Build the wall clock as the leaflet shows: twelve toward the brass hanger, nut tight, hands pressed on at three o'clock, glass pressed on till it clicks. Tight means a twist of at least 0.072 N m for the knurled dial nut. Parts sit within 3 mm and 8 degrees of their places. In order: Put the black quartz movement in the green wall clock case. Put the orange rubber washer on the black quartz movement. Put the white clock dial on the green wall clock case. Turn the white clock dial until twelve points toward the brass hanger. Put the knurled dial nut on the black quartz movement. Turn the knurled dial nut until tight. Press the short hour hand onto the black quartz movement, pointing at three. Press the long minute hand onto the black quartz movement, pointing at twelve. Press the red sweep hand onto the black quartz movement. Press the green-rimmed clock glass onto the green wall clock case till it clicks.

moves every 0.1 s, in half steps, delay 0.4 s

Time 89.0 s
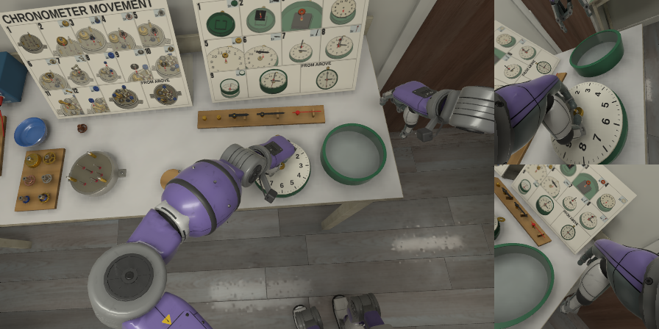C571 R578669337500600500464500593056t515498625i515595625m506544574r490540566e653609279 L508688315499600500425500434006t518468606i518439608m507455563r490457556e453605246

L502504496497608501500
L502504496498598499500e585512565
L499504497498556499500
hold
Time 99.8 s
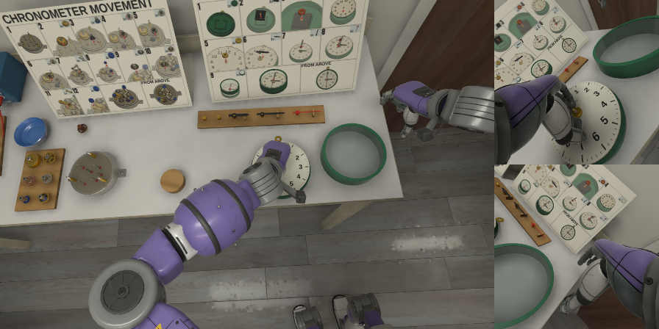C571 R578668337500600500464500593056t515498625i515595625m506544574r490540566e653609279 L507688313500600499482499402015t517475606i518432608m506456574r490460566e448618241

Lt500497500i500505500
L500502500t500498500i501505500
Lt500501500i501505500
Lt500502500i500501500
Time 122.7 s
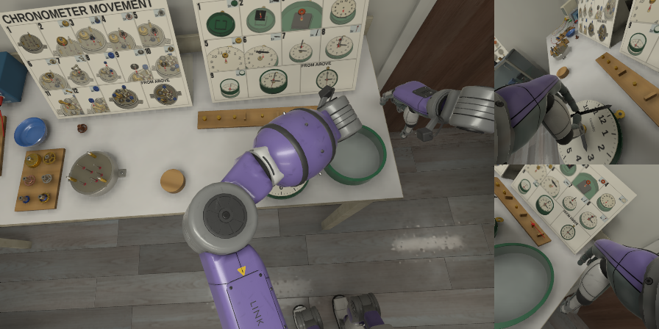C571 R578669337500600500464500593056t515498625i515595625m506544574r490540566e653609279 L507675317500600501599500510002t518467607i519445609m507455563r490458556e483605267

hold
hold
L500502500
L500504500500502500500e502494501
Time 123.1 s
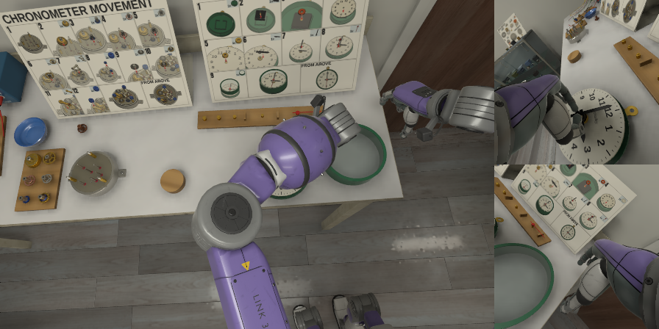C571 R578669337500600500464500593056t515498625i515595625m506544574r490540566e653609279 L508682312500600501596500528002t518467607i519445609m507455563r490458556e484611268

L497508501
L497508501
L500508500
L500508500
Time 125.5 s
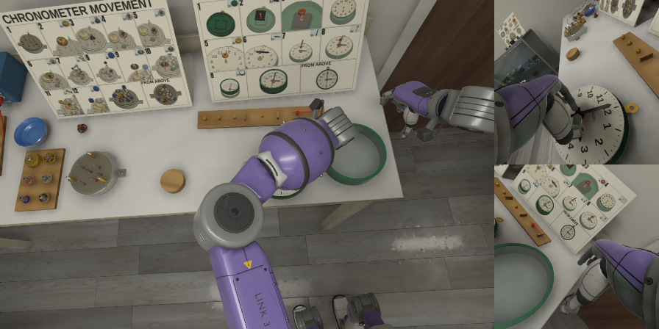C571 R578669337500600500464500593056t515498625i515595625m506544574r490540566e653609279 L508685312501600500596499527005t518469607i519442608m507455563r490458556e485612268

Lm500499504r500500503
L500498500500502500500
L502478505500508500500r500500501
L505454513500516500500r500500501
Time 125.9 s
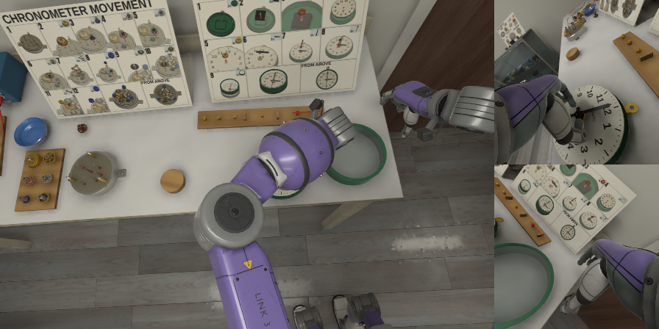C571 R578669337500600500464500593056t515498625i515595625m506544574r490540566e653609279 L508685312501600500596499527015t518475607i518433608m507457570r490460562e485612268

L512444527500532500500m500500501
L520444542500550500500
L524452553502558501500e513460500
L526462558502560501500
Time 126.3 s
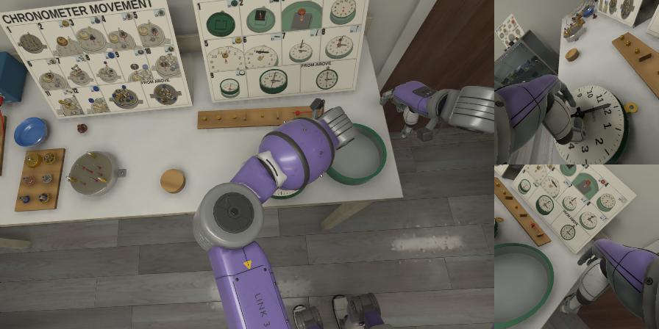C571 R578669337500600500464500593056t515498625i515595625m506544574r490540566e653609279 L508684313501600500597499525014t518474607i518433608m507456574r490460565e485611268

L527474565500562500500
L528488568500560500500
L529496571502560501500
L531500571503562499500e514502504
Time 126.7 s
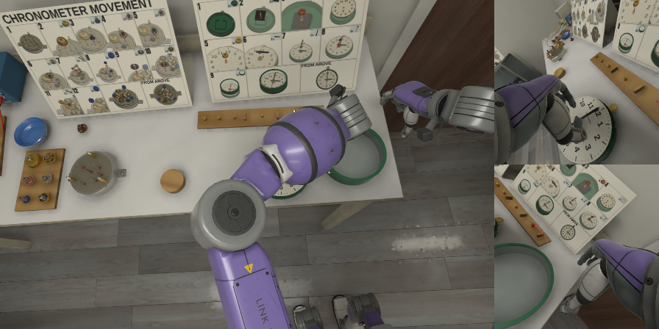C571 R578669337500600500464500593056t515498625i515595625m506544574r490540566e653609279 L512672321501600500600499493014t518474607i518433608m507456574r490460566e486603268

L526500573501562498500
L515502573503560499500
L508520561503558499500
L500536544503554499500
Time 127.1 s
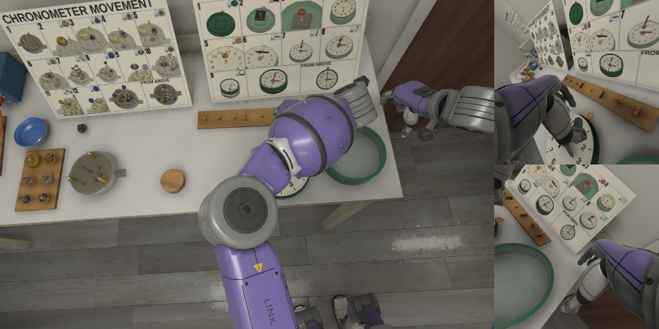C571 R578669337500600500464500593056t515498625i515595625m506544574r490540566e653609279 L518669335500600499587500451014t518474607i518433608m507456574r490460566e490602269

L497550530501550498500
L497558521501548498500
L499544511503532499500e487522499
L498522504503514499500
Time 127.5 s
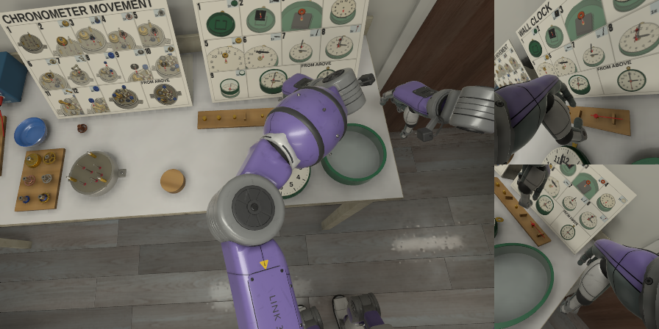C571 R578669337500600500464500593056t515498625i515595625m506544574r490540566e653609279 L522670350500600499556499417014t518474607i518433608m507456574r490460566e491605270

hold
L498500499
L500502500
L500514500
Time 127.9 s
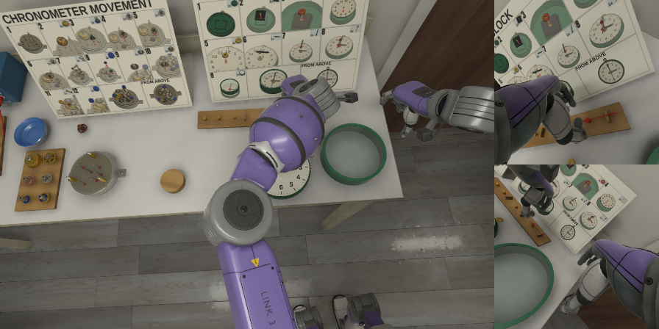C571 R578669337500600500464500593056t515498625i515595625m506544574r490540566e653609279 L522680354499600499527500404014t518474607i518433608m507456574r490460566e488612270

L501530498
L501536498
L500530500
L500528500
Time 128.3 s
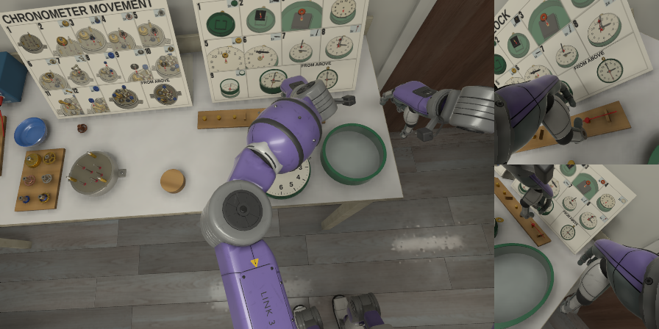C571 R578669337500600500464500593056t515498625i515595625m506544574r490540566e653609279 L521680355500600500526500403014t518474607i518433608m507456574r490460566e488612269

L500526500
L500518500
hold
L500500500
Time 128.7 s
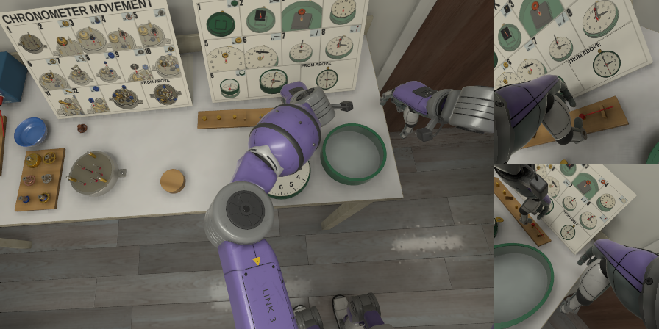C571 R578669337500600500464500593056t515498625i515595625m506544574r490540566e653609279 L522687354500600500526500403014t518474607i518433608m507456574r490460566e488616270

Lt500498500i500502500
Lt500495500i500505500
hold
Lt500496500i501505500
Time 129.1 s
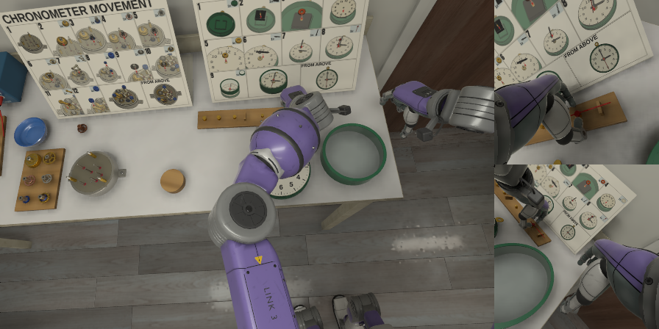C571 R578669337500600500464500593056t515498625i515595625m506544574r490540566e653609279 L522691354500600500526500403014t518474607i518433608m507456574r490460566e489618270

Li501505500
Lt500498500i501505500
Lt500498500i500505500
Lt500497500i500505500
Lt500497500i500505500
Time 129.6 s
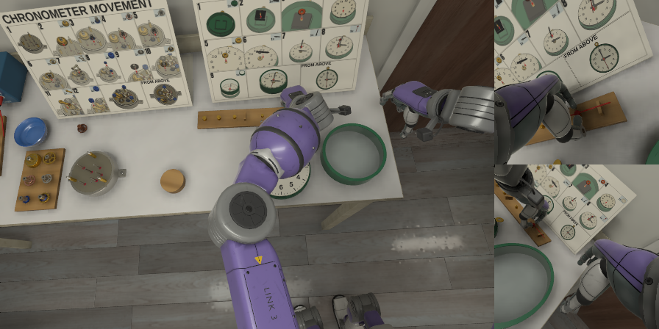C571 R578669337500600500464500593056t515498625i515595625m506544574r490540566e653609279 L522691354500600500526500403007t518469607i518438608m507456574r490460566e489618270

Lt500501500i500501500
Lt500499498i500502498m500500499r500500499
Lt501497497i501503497m500500497r500500497
hold
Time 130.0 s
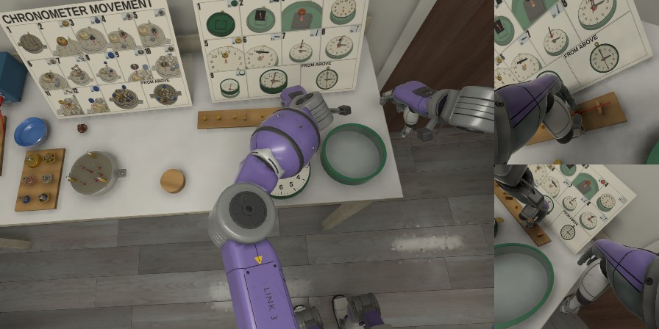C571 R578669337500600500464500593056t515498625i515595625m506544574r490540566e653609279 L522690354500600500526500403001t518466607i519444608m507456574r490460566e489618270

L500494500t500496498i501505498m500500497r500500497
L500486500t500495498m500500497r500500497
L500464500i501507497m500500497
L500442500t501494497i501507496m500500497r500500497
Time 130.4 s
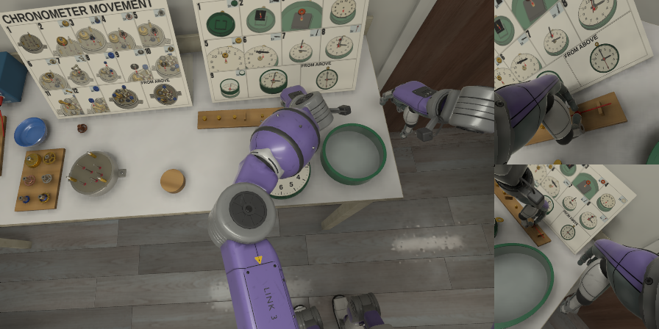C571 R578669337500600500464500593056t515498625i515595625m506544574r490540566e653609279 L522691354500600500526500403001t518466606i519444608m507456573r490460564e489618270

L500452500e497468501
L500478500498500499500t501493497m500500497r500499497
hold
Lm500500497r500499498
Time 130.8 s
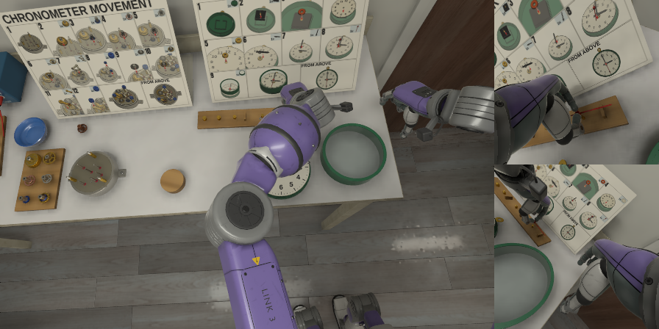C571 R578669337500600500464500593056t515498625i515595625m506544574r490540566e653609279 L522685354500600500526500403001t517466607i519445608m507456569r490460561e488616270

L500498500500502500500
L501474494500522500500m500499498r500499499
L501444483500546500500
L500442467500560500500
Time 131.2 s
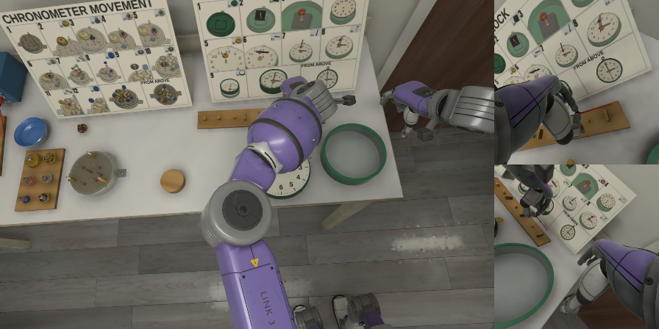C571 R578669337500600500464500593056t515498625i515595625m506544574r490540566e653609279 L522680354500600499526499403001t518466607i519445608m507456566r490459558e488612269

L499456453500564500500m500500499r500499499
L492478439500564500500e428490461
L481490430500566500500e423496452
L472498426498566499500
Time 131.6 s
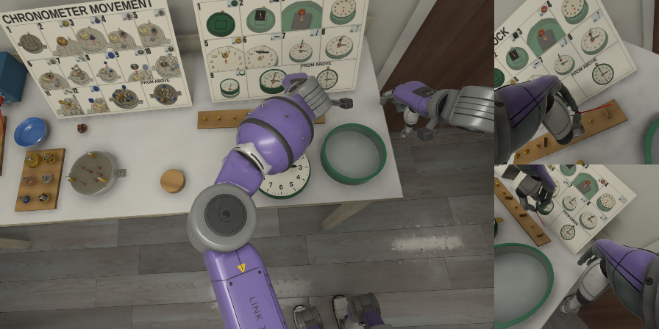C571 R578669337500600500464500593056t515498625i515595625m506544574r490540566e653609279 L522673352500600500504500400001t518466607i519445608m507455564r490458557e483609268

L469500424498566499500
L468510426498566499500
L470518431498564499500
L471530434498566499500
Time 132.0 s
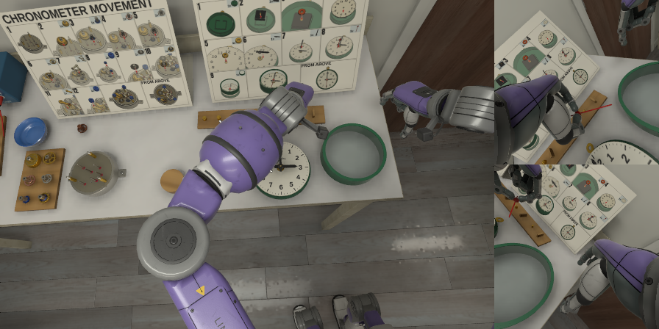C571 R578669337500600500464500593056t515498625i515595625m506544574r490540566e653609279 L519669339499600500458500409001t518466607i519445608m507455563r490457556e467606259

L474542442498564499500
L478552452498554499500e491538487
L484554467498540499500e498530495
L491538481497524501500
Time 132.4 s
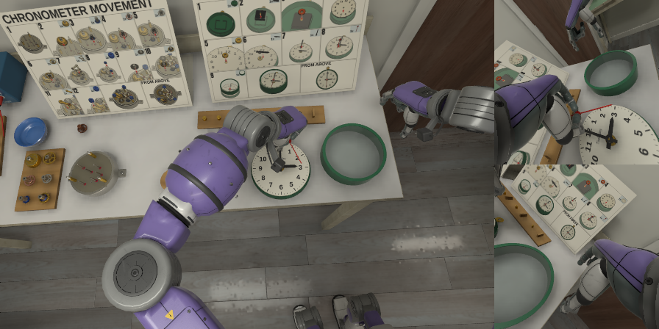C571 R578669337500600500464500593056t515498625i515595625m506544574r490540566e653609279 L513671324499600501421500439001t518466607i519445608m507455563r490457556e455613249

hold
hold
L501500498
hold
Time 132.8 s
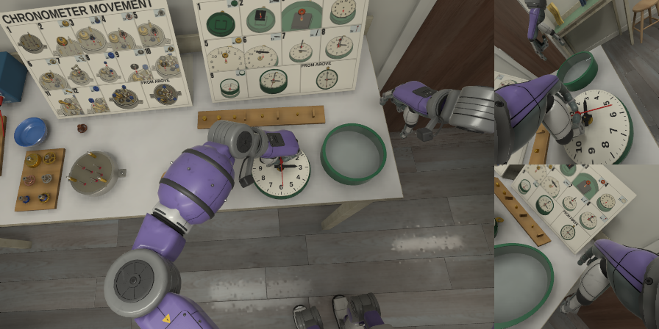C571 R578669337500600500464500593056t515498625i515595625m506544574r490540566e653609279 L509681314500600501404500471001t518466607i519445608m507455563r490457556e452621246

hold
L498504499
L501508498500498500500
L501512498
L500512500
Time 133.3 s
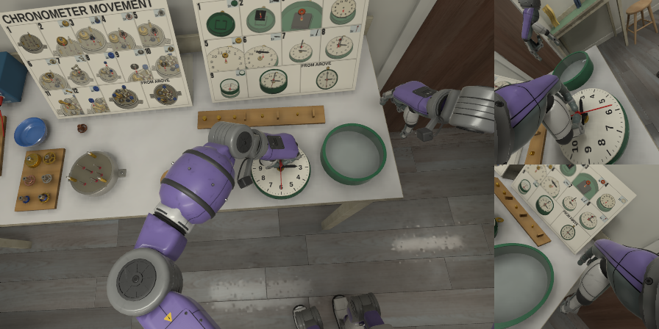C571 R578669337500600500464500593056t515498625i515595625m506544574r490540566e653609279 L509682314499600500404499473001t518466607i519445608m507455563r490457556e452622246

L498510499
hold
hold
L500500500
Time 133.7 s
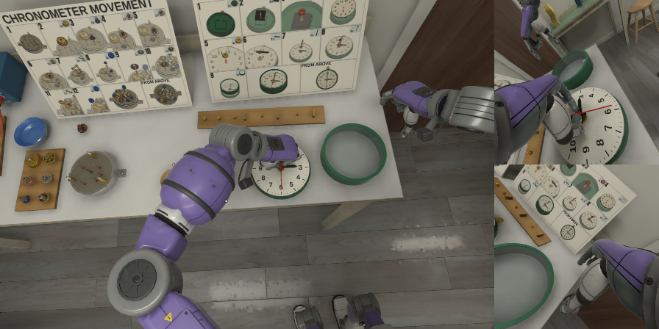C571 R578669337500600500464500593056t515498625i515595625m506544574r490540566e653609279 L509683314499600500404499472001t518466607i519445608m507455563r490457556e452623246

hold
hold
hold
R502502468498514510500t500501499i500498500 L498502499t501495498i501505498
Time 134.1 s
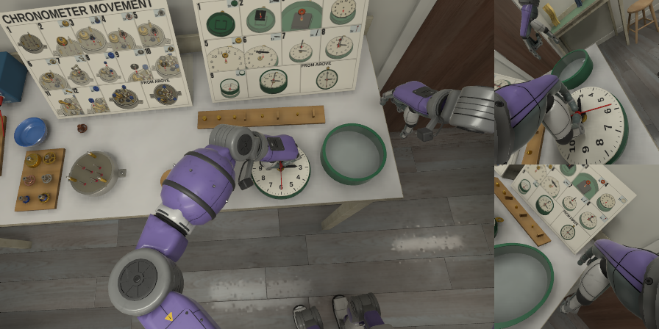C571 R578669337500600500464500593056t515498625i515595625m506544574r490540566e653609279 L509684314499600500404499472001t517466607i519445608m507455563r490457556e452623246

R503506440494526519500t500503501i500495501 L498504499t500499499i500502499
R505520441495528520500t501515501i501483501m500500498r500500498 Lt500501500i500499500
R503534460496524518500t500502500i500498500m500500501r500500501 L501500498500498500500
R501542474495522515500t500505500i500496500m500500499r500500499 L506486501498488499500t500502500i500499500
R503542479496520514500t500494499i500508499m500500501r500500501 L514470504496476498500t500501500
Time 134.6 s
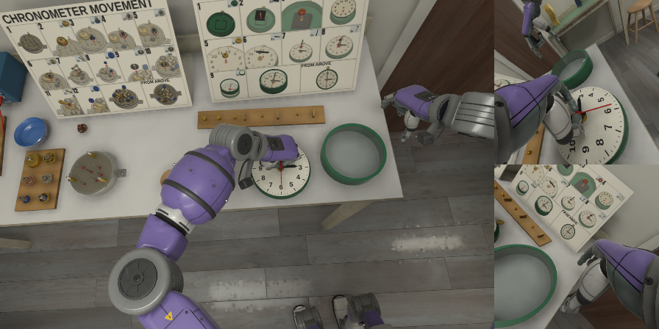C571 R578669333495600499470500596054t515499625i515594625m506544574r490540566e654609278 L509684314499600500404499472001t518466607i519445608m507455563r490457556e452623246

R504526486499512508500i500505499 L523470506495462498500t500504500i499494500m500501503r500501503
Rr500500501 L531478510494450495500t500502500i499495500m500501506r500501505
L535484509494444495500t500507501i499491500r500501505e502468505
R499500502500500500500 L533488509494444493500t500503500i500497500m499500506r500501506e504464506
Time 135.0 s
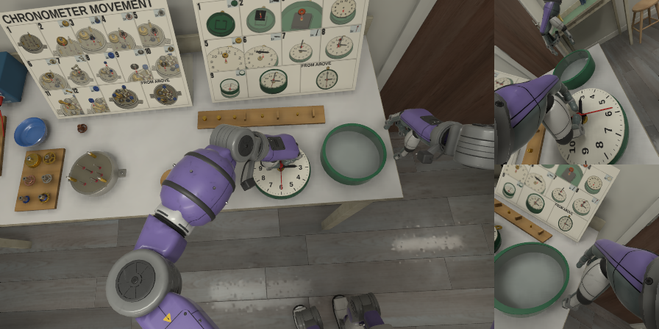C571 R578676325482598497488500599044t515506625i515587626m506544574r490540565e659614274 L510682314500600499406499466003t517467606i519444608m507455563r490457556e452622245

L536492508494444493500t499507501i499493500m499500506r500501505
L536498508495444491500t500503500i500497500r500501504
L536502508495444491500t499507500i499492500m500500503
L538504508495442491500t500502499i500497499
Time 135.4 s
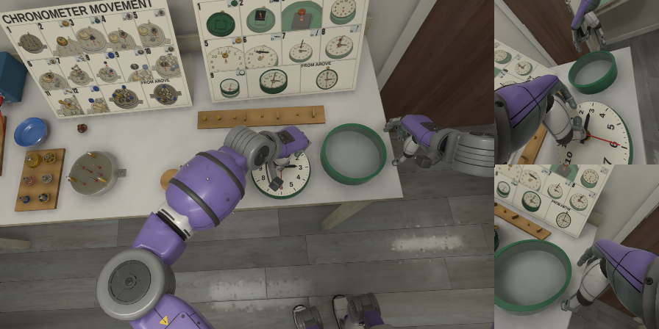C571 R578678323479598498492500600051t515502625i515592625m506544574r490540566e660616273 L516678316503600495424499435011t517472607i518436608m507456568r490458561e452617246

L536506508497444492500t499507500i499493499r500500501
L538506508498444490500t499503500i499497500
L538506508498442490500t499508504i499493501
L534504507500446491500t499510511i499489510e533516528
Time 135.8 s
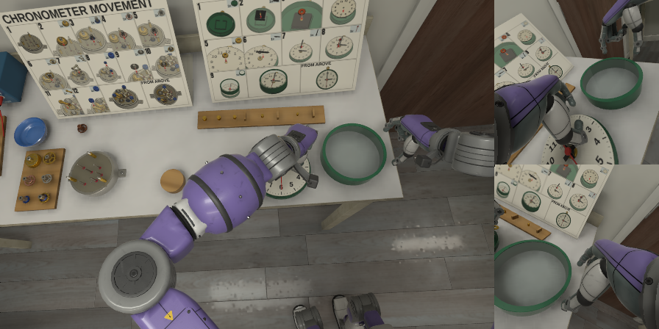C571 R578678323479598498492500600051t515502625i515592625m506544574r490540566e660616273 L524677317511599494457500410021t517479607i517430608m506456574r490460565e454612248

L523502504501466494500t500512515i499485517
L508502501501486498500t500512513
Lt502506507i500495507
R498500499 Lt501501502i500499502
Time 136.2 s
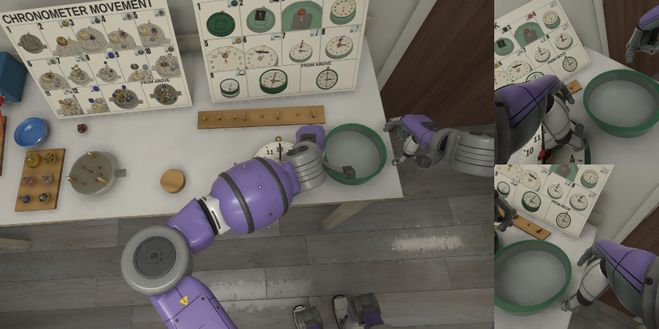C571 R578678323479598498492500600051t515502625i515592625m506544574r490540566e660616273 L533678319519598499497499400030t516485609i516423609m506456574r490459566e459615253

Lt501500501
R500502500 L500502500t500501500
R499512502 L500512500t498501500
R497524501 L500524500
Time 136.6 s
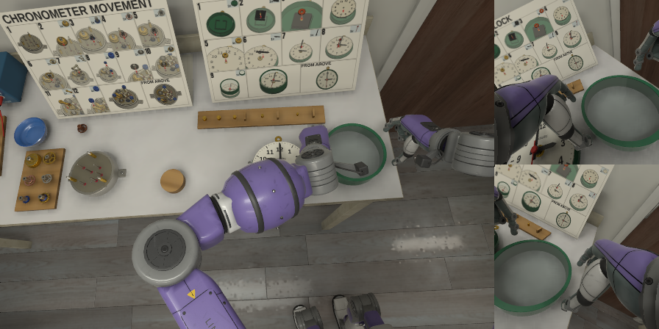C571 R578678323479598498492500600051t515502625i515592625m506544574r490540566e660616273 L534679320521598502508500400050t516498624i515409625m506456574r490459566e462616256

R496532500 L502530501
R496530500e492506507 L504530502
R494518499 L506520501
R492508499 L509510500
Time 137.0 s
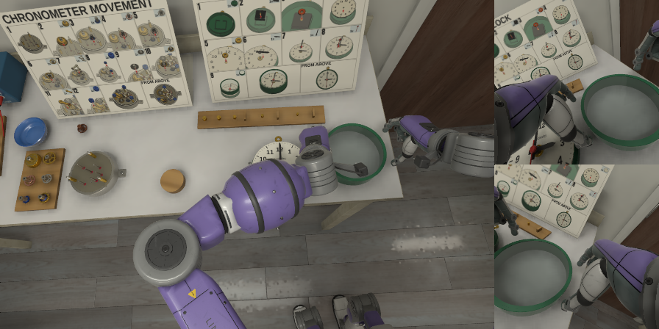C571 R578680324479598498492500600051t515502625i515592625m506544574r490540566e660617273 L534680320521598502508500400050t516498625i515409626m506456574r490459566e462617256

R490504498 L511502501
R489502499 L511500501
R491500500 L510500502
R491500500 L510500502
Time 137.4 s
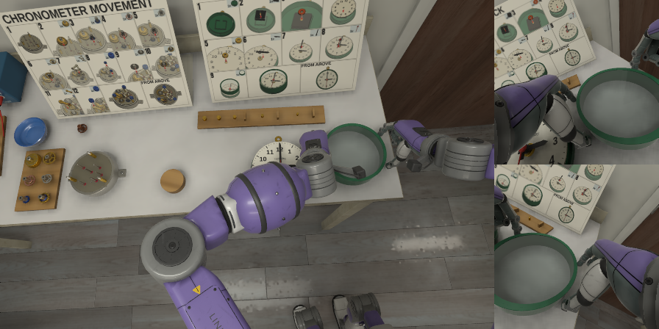C571 R577685323479598498492500600051t515502625i515592625m506544574r490540566e658618274 L535685320521598502508500400050t515498625i515409626m506456574r490459566e463620257

R492500499
R495498498 L504498500t501500500i501500500
R496492498t502501500i501499501 L504492500
R496482500 L504482500t502500500i502500500
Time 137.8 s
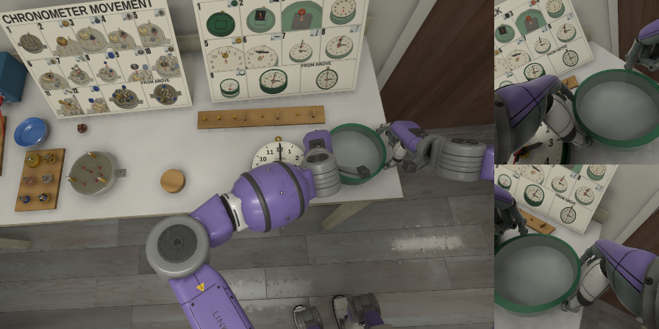C571 R575686323479598498492500600051t514501625i515592625m506544574r490540566e656619276 L537686320521598502508500400050t514498625i514408626m506456574r490459566e465621258

R496462498t503501500 L503462497t503500500e497470501
R496448498t502500500i501498500 L503448497
R496462498m500500499r500500499 L503462499
L504486500t503500500i502501500
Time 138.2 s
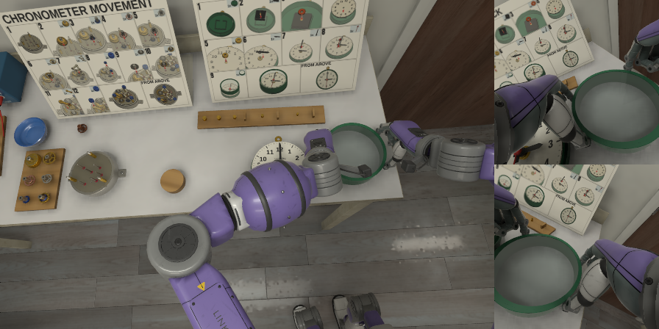C571 R574685323480598498492500600052t513501624i514593625m506544574r490540566e656619276 L538685320521598502508500400051t513498624i514408625m506456574r490459566e465621258

hold
R498498499 Li502501500
R496496498 L503496499
R487488499499496502500 L495488496500500500500t503499500i502501500
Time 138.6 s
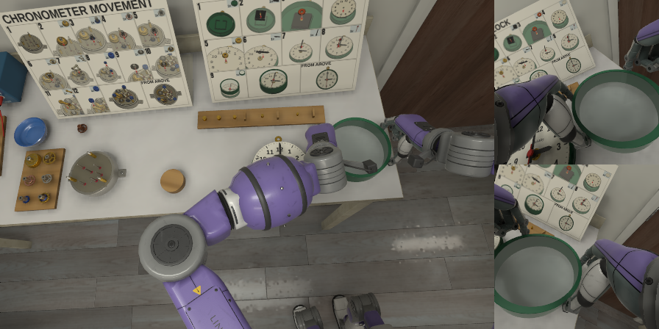C571 R574677323480598498492500600052t513501624i514592625m506544574r490540566e657616276 L538677320520598502508500400051t514498624i514408625m506456574r490459566e465615258

R474478499499494502500 L484478493500496500500i502501501
R457458498500490500500e475474522 L465458486501492498500t503499500
R438444496500486500500 L447444480501490498500
R421446495500484500500 L432448476500488500500i502502501e453468454
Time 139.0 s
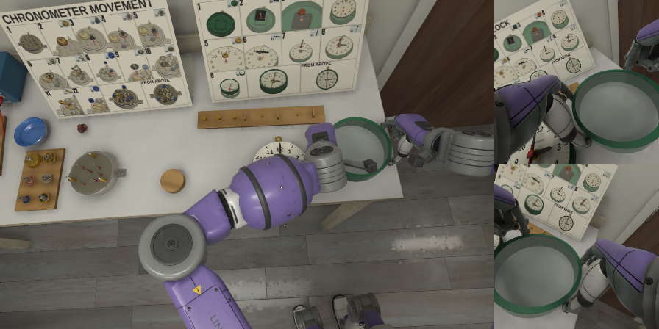C571 R574677323480598498492500600052t513501624i514592625m506544573r490540565e657616275 L538677320520598502508500400051t515499624i515408625m506456574r490459566e465615258

R410458494500484500500 L421458475500486500500e450472446
R402476493502484501500 L413478474498486499500e447486438
R395492490500484500500 L408492471498486499500t502499501i502502500e444500430
R395506490499484502500 L408504471500486500500e452506432
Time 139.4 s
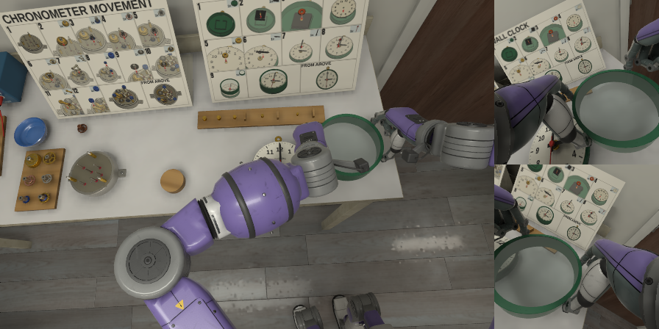C571 R565668323480598496485501599052t513501624i514592625m506544573r490540565e653612279 L528668317520598503515500401051t515498624i515408626m506456574r490459566e459612253

R395516490499484502500 L408516471500486500500e458512433
R407526491502484501500 L419526474500486500500t501498500i501501500e465514438
R418532491502486501500 L431534477500488500500t500498500i500501500m500500499r500500499e475516449
R450528495501492503500 L462528487t500499500
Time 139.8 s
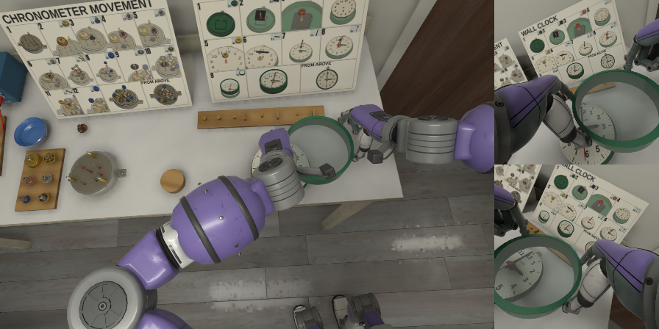C571 R544664321481598494474501597052t513500624i514592625m506544573r490540565e638608288 L509664312520598506526500404052t515499624i515408626m506456574r490459566e448608240

R477520496 L486520496500498500500r500500498
L500510500m500500499
hold
hold
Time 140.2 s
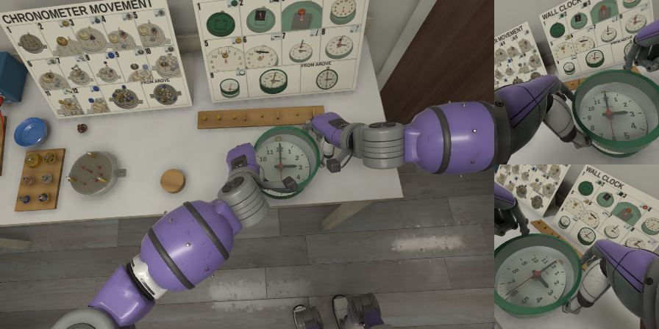C571 R527669320481598492464500593052t513500624i514592625m506544573r490540565e621610294 L492670307519598507536500407051t515498624i514408625m506456574r490459566e440611227

L503500499
R499502497t502503501i501497501m500500499r500500499 L504502500t501497500i501503500
R497514497t502504501i501496501m500500498r500500498 L504514500t501495500i501505501m500500498r500500498
R495528496t502505501i501495501m500500497r500500497 L504528500t501494500i501505501m500500497r500500497
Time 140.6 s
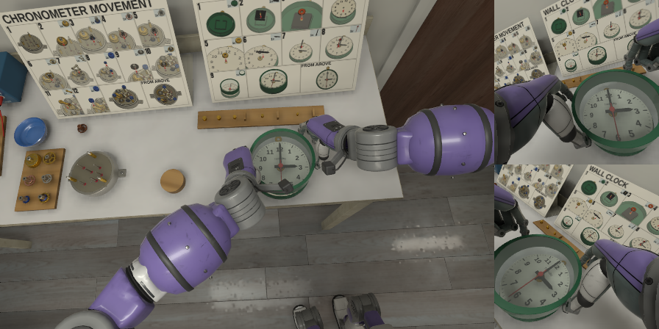C571 R526671320480598493464500593052t513500624i514592625m506544573r490540565e619612294 L492671306519598508536500407051t514499624i514408625m506456573r490459564e439612225

R495538496t502506500i501495500m500500497r500500497 L504536502m500500497
R495538496500500500500m500500497r500500497 L505538502501502498500t502496500m500500498r500499498
R494532495i502495500m500500497r500501498 L506530501t502497500i502504500
R493518497r500501498 L506518501500502500500t503498500i502503500r500500501
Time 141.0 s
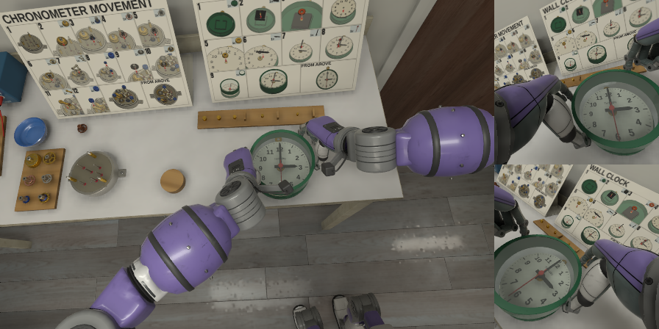C571 R526673320480598493464500593052t513501625i514591626m506544572r490540564e619613294 L492674306519598507536500407050t513497624i513408625m506456572r490459563e439613226

R495512498t503503501i502496501 L506512501m500500501
R495512498t503502501i502497501r500500501 L506514501t503498501m500500502r500501502
R495512498t503502501i502498501m500500501 L506514501i502502501r500500502
R495512496i502497501m500500502r500500502 L506512501t502498501m500500502
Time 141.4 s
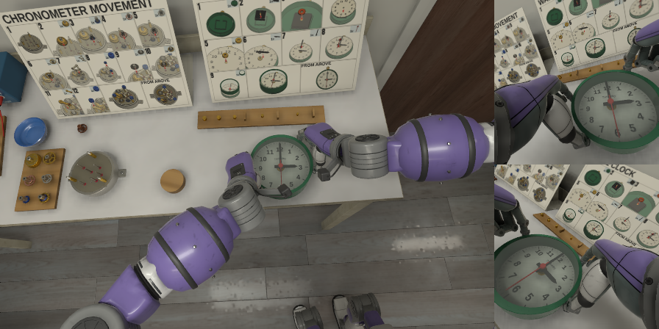C571 R525680319481598493465500594051t512502624i513591625m506544568r490541560e618618294 L492680306519598508536500407050t512497624i513408625m506456569r490459561e440617226

Rt504505501i502495501m500500501 Lr500500501
R495508496t503506501r500500499
Rm500500498 Lt502495500i502507501
Rr500500498 Lt503493500i502508501m500500498r500500498
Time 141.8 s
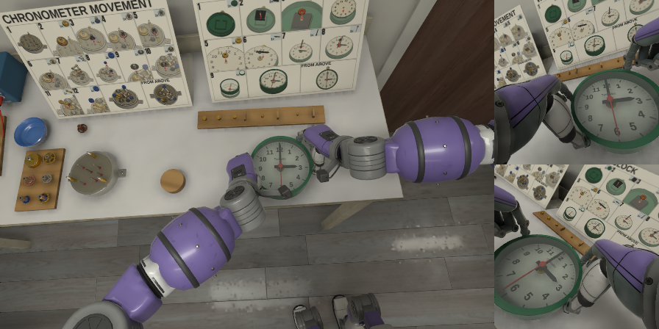C571 R525683320481598493465500594052t511501624i513591625m506544568r490541561e617619294 L492683307519598508536500407051t513498624i513407625m506456571r490459563e440618227

Rt504505501 Lm500500497
R501506498t504503500i502496500m500500501r500500501 L499504497t503496501i502505501m500500499r500500499
R506506501t504500500i502501500m500500505r500499504 L494504495t502501501i502500501m500500502r500500502
R512506503t503497500i502504500m500500506r500499506 L487504494t502505500i502497500m500500505r500500504
R515500505t502496500m500500506 L484496493i501496500
R514474504m500500503r500500503e513478500 L487474494e493482486
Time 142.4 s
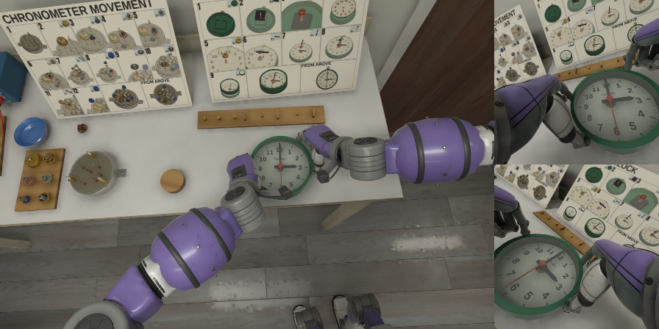C571 R525683320481598493465499594051t511501625i513592625m506544567r490541560e617620294 L492683307519598508536501407050t512497624i513408625m506456570r490459562e440618227

R510448502t501500500i500500499e513464500 L491452496t500501500e492472488
R518438495501500498500t500501500i500499500e521460497 L490442493499500502500i500501500
R528442486501500494500t500502500i500497500e525462494 L483442484498500504500t500497500i500502500
R549446474502500490500t500503500i500495501e541456488 L467444465496500509500
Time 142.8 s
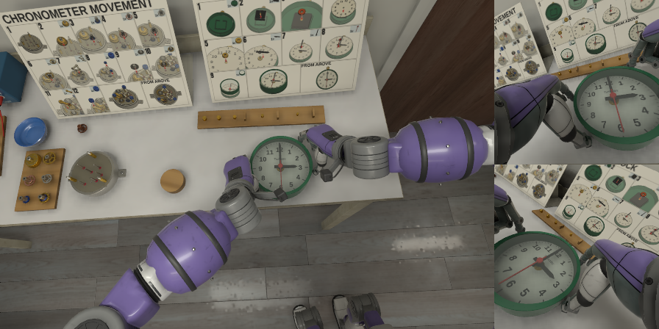C571 R527684320481598493464500593055t515499624i515595625m506544573r490540565e620620294 L489684305519598507535500406054t515500624i515406625m506456574r490459565e439618224

R569454459504500486500t500505501i500493501m500500498r500500498e552460482 L452452445494500513500t500494501i500504501m500500497r500500498
R579454452506500483500t500503499i500496497m499500500r499500500 L445454438493500515500t500497499i500504499m500500499r500501500
R581454453506500483500t500504497i500497495m500500501r500500501 L445454438493500516500t500496496m500500501
R580454455506500483500t500502496i500498493m500500501r500500501 L444454439493500516500t500497494i500502497m500500502r500500501
